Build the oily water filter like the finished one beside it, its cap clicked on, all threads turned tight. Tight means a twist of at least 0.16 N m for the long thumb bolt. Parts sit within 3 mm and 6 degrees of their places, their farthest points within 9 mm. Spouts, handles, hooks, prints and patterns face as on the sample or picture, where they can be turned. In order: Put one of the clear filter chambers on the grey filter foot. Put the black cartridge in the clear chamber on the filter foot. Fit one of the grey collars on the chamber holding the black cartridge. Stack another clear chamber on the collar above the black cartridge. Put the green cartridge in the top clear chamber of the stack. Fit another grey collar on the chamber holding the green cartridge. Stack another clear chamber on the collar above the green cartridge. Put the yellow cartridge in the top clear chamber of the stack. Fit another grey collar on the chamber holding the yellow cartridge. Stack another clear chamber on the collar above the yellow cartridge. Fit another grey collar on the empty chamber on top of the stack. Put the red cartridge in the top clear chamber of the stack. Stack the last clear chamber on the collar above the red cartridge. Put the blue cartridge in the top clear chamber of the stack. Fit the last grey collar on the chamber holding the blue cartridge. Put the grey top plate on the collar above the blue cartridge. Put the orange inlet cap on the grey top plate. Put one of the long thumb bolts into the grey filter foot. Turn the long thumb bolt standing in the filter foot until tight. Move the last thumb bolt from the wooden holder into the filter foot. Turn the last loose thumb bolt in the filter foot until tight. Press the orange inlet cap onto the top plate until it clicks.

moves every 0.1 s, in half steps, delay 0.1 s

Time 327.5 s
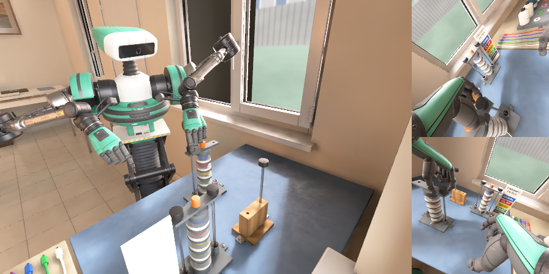C524 R429589404525594523568500427049t515503624i515590625m506544575r490540566l478539559e317561420 L485584416500600501465499594025t515481625i515426626m507456574r490460566l479461560e523506504

L499500499500434500500e493526439
L500500500500466500500
hold
hold
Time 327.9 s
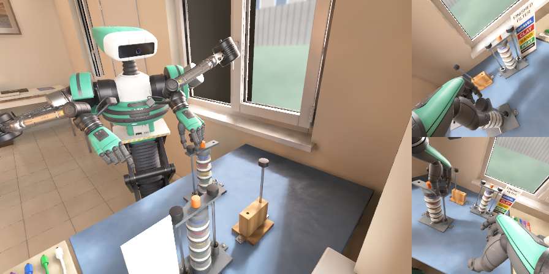C524 R429589403525594523568499427049t515503624i515590625m506544575r490540566l478539559e317560420 L485583415500600499425500566025t515481625i515426626m507456574r490460566l479461560e522510492

L499500501
Lt500493500i500506500
Lt500488500i500511500
L500500500500502500500t500495499i500504499
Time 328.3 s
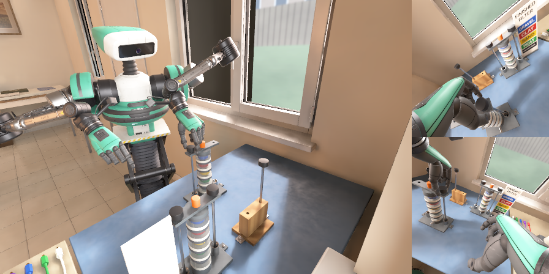C524 R429589404525594523568500427049t515503624i515590625m506544575r490540566l478539559e317561420 L485584415500600499425500566020t515478625i515429626m507456574r490460566l479461560e522510492

Lt500490497i501510497m500500498r500500498l500500498
L501500501500514500500t501483495i502517495m500500497r500500497
L501498501500536500500t502479494i503521494m500500497l501500497
L501498501500560500500t501480494m500500497r500500497e536530551
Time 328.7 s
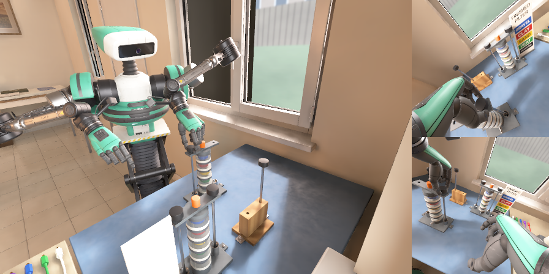C524 R429589403525594523568500427049t515503624i515590625m506544575r490540566l478539559e317561420 L485584415500600500430500571014t516473624i515432625m507456572r490460564l479461558e522510492

L500498503500582500500t501479493i503521493m500500497r500500497l501499497
L500496503499594501500m500500497r500500497
L500496500499598501500m500500497r500500497l500500498
L500496500497596500500t500480494m500500497r500500497l500500498e527548548
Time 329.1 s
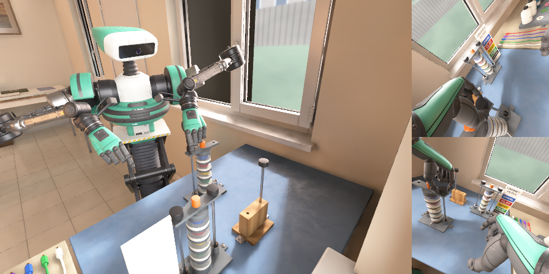C524 R429589403525594523568500427049t515503624i515590625m506544575r490540566l478539559e317561420 L485584415500600501481499598013t516472624i515432625m507456568r490460561l479460555e530517504

L500496500496592501500
L501496499497588503500m500500497r500499498l500499498
L501496499499588501500
L501496499499588501500
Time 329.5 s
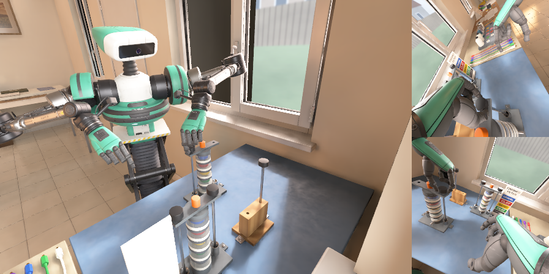C524 R429589404525594522568499427049t515503624i515590625m506544575r490540566l478539559e317561420 L485584415500600500545500589014t516473624i515432625m507456565r490460558l479460552e534526511

L501496499499580501500m500499498r500499499l500499499
L501496499500570500500t500482494i503519494e492494461
L501496499500546500500t500492498i501509498m500499500
Lt500501500i499500500m500501501r500501501l500501501
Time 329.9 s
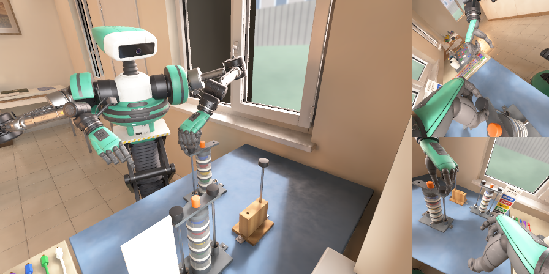C524 R429589404525594522568500427049t515503624i515590625m506544575r490540566l478539559e317561420 L485584415501600500584500554014t517473624i515432625m507455563r490459557l478459551e534528505

Lt499501500i500499500
L500498500501498501500t498501500i500498500
L500498500501478501500t499502500i501498500
L500498500501450501500t499504500i500497500
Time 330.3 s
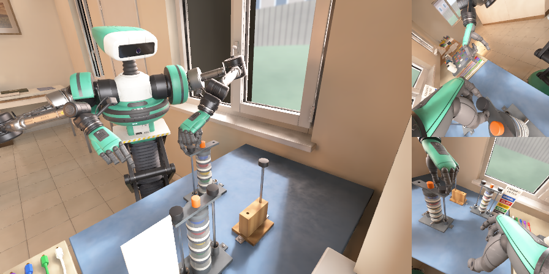C524 R429589404525594523568500427049t515503624i515590625m506544575r490540566l478539559e317560420 L485584415500600500586500552017t516475624i515429625m507456564r491460558l478460552e533528503

L500498503500430500500t499506500i500496500m500500505r500500503l501501502
L497498503500424500500i500498500m500500506r500500504l501502503e487448533
L497498503500422500500m500501507r500501503l501501505
L497498503503420500500m499500505r500500502
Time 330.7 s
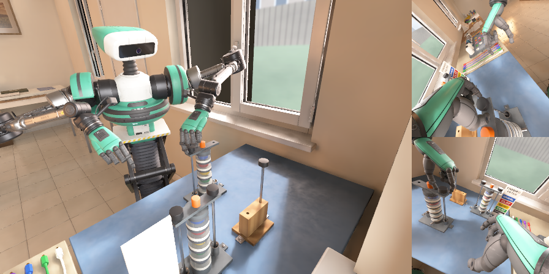C524 R429589404525594523568500427049t515503624i515590625m506544575r490540566l478539559e317561420 L485584415500600500551500586024t515480624i515426625m507456569r491460561l479461555e533522510

L497500503503420500500m499500504r500500502l500500502
L499502501503420500500l500500502e473454482
L500500500500420500500r500500502e485482471
L499500499500424500500
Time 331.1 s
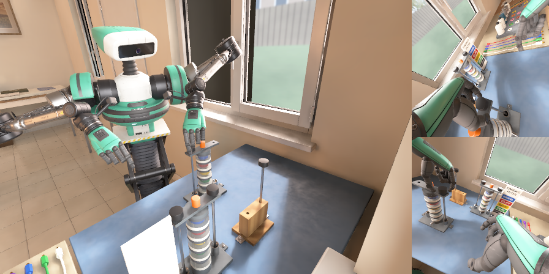C524 R429589404525594523568499427049t515503624i515590625m506544575r490540566l478539559e317561420 L485584416500600501504499600025t515481624i515426625m506457573r491460563l479461558e526509509

L500498497500446500500r499500502l500500501
L499500499500474500500
hold
hold
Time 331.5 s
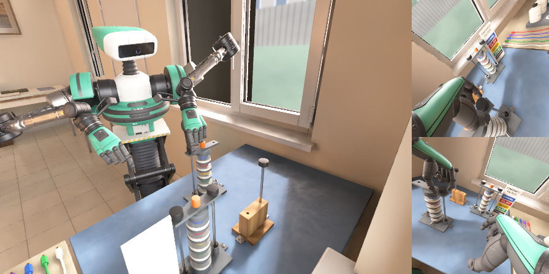C524 R429589403525594523568500427049t515503624i515590625m506544575r490540566l478539559e317560420 L485584415500600499465500594025t515481624i515426625m506457574r490460565l479461559e523505504

hold
hold
Lt500496500i500504500
L500500500501502499500t500490500i500510500
Lt500488500i500512500
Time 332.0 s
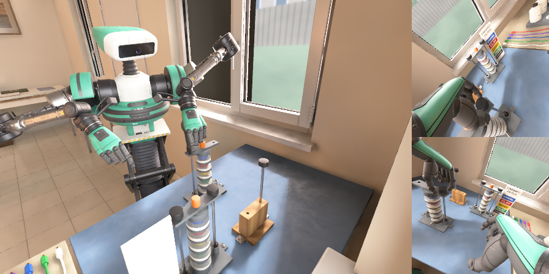C524 R429589404525594523568500427049t515503624i515590625m506544575r490540566l478539559e317560420 L485584415500600500465500594025t515481624i515426625m506457574r490460566l479461560e523505504

L499498501500506500500t500496499i500505499
L499498501499526501500t501487496i502514495m500500498r500499498l500499498e517522519
L501500501499548501500t503475490i505527489m500500497r500500497l501500497
L501498501499566501500t503469488i505533486l501499497
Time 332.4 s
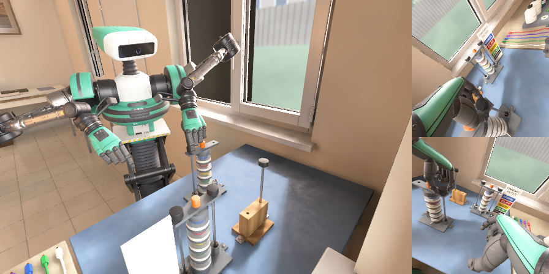C524 R429589403525594523568500427049t515503624i515590625m506544575r490540566l478539559e317561420 L485584415500600500473500596015t515474624i515431625m506457573r490460565l478461559e524507505

L500496500499578501500m500500497r500500497l501499497
L499496499497582500500t503469488i502533486m501500497r500500497
L499496499497582500500t506469488m501500497l500500498e529562506
L500496500499582499500t507468487m500500497r500499497l500500498
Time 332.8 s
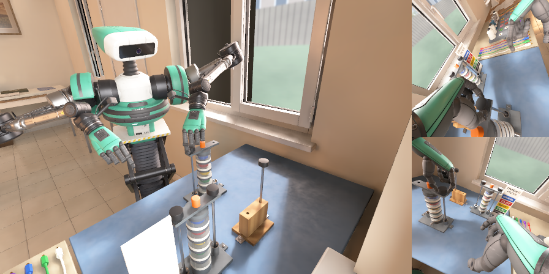C524 R430589404525594522568500427049t515503624i515590625m506544575r490540566l478539559e317561420 L485584415499600500524500597013t513472624i520433625m506457569r490460561l479460555e530515511

L503498500499586499500t507475492i500524491m500500497l500500498
L500498500497590500500t504484496i499517495m500500497r500499497l500499498
L499498501499596501500t501485496i500517495m500500497l500499498
L499500501500598500500t498483495i503518494m500499498r500499498l500499498
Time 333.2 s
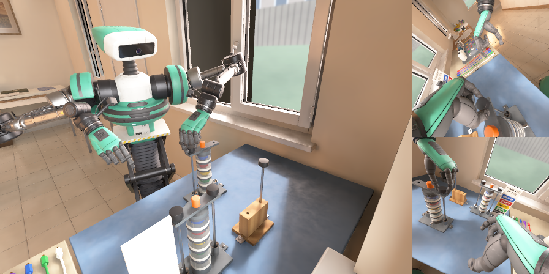C524 R429589403525594522568500427049t515503624i515590625m506544575r490540566l478539559e317561420 L485584415500600500575500566013t520473624i515432625m507457565r490459558l478460553e533525506

L499500501500588500500t496482494i504521493
L497500503500570500500t494479493i504525491m500499499r500499499l500499499
L500500503499542501500t493476492i505527490m500499499r500498499
L501500501500518500500t493473490i506530488
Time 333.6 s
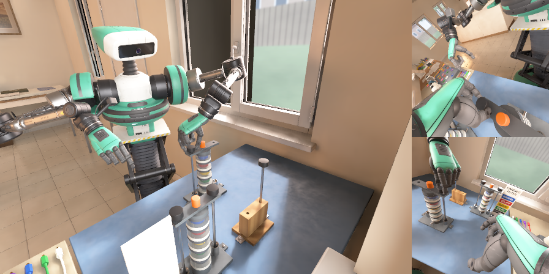C524 R429589403525594523568500427049t515503624i515590625m506544575r490540566l478539559e317561420 L485584415500600500599500511012t523472624i515433625m507456563r490458556l478458551e531528494

Lt493470488i506533486
Lt492471488
hold
Lt491471487i506533485
Lt496477491i505528489
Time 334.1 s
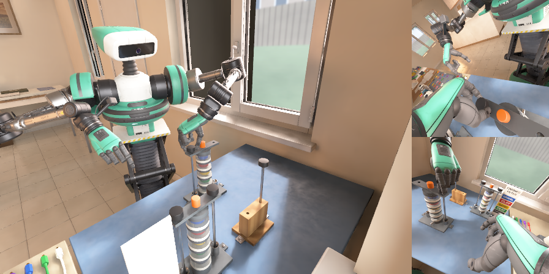C524 R429589404525594522568499427049t515503624i515590625m506544575r490540566l478539559e317561420 L485584416500600500600500504012t523471624i515433625m507455562r490457555l478458551e530529492

Lt497491497i502511497
L501498499500500500500t501501500i500499500
Lt500501500i500499500
L501500499t500502500i500499500
Lt499502500i500499500
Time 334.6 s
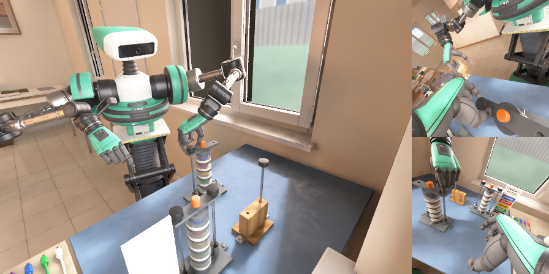C524 R429589404525594523568500427049t515503624i515590625m506544575r490540566l478539559e317561420 L485584415500600500600500504015t524472624i514430625m507455562r490457555l478458551e530529492

L500500500500498500500t498506500i500496500m500500501r500501501l500500501
L500500500500482500500t495509501i501493500m500501505r500502504l501502503
L500498500500464500500t494507501i501495500m500502507l501502505
L500498503500446500500t494504501i500498500m500502508r500502506l500501503
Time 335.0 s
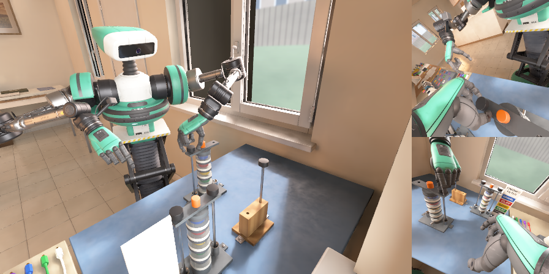C524 R429589403525594523568500427049t515503624i515590625m506544575r490540566l478539559e317561420 L485584415500600500599500512024t521479624i515425625m507456565r490458558l478459553e531528493

L500498503500436500500t496501500i500501500m500500506r500500504l500501505
L499498501500446500500m500499504r500500503
L500498500500464500500m500499503r500500502l501501503
L500498500500482500500t499500500r500500502
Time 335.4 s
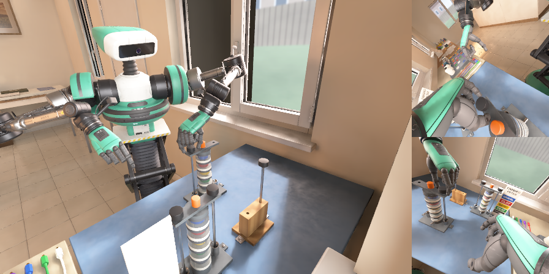C524 R429589404525594522568499427049t515503624i515590625m506544575r490540566l478539559e317561420 L485584415500600500587500549026t516482624i515425625m507456573r490459563l478461558e533526502

L500500500r500500502l501500501
Lr500500502
Ll500500501
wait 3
L499498501500492500500
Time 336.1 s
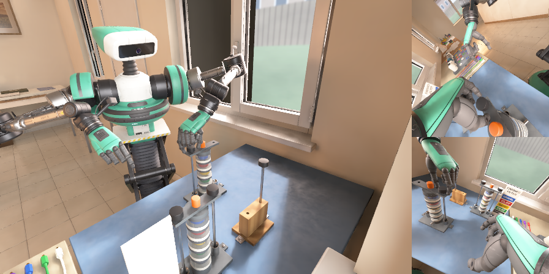C524 R429589404525594523568500427049t515503624i515590625m506544575r490540566l478539559e317561420 L485584415500600500585500553026t515482624i515425625m507456574r490459566l479461560e533526504

L499496501500482500500
L497496500499480499500
L499498501500484500500t500497500i500502500
L499498501500490500500t500492500i500508500
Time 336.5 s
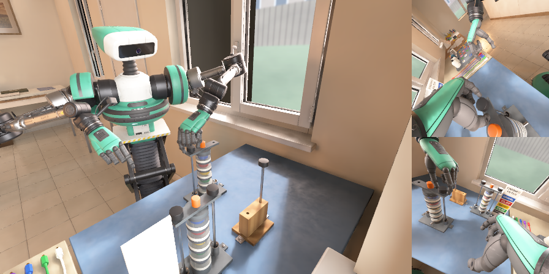C524 R429589404525594523568500427049t515503624i515590625m506544575r490540566l478539559e317561420 L485584415500600500580500560026t515482624i515425625m507456574r490459566l479461560e533525505

Lt500488500i500512500
Lt500492500i500509500
Lt500491498i501508498m500500499r500500499l500500499
L500500500t502479493i504521493m500500497r500500497l500500497
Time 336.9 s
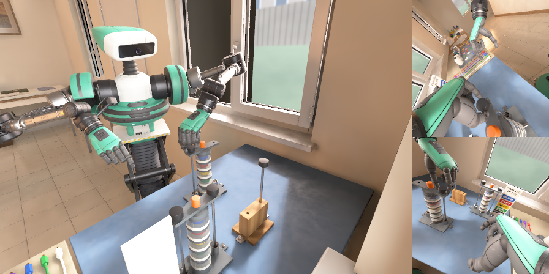C524 R429589404525594523568500427049t515503624i515590625m506544575r490540566l478539559e317561420 L485583415500600500576500565016t515475625i515432626m507456574r490459566l479461560e533524506

L500500500500504500500t504467486i506532486l501500497
L500500500500526500500m500500497r500500497
L500500500500550500500t503466486i505533485m500500497r500500497l501499497
L499500499500562500500m500500497
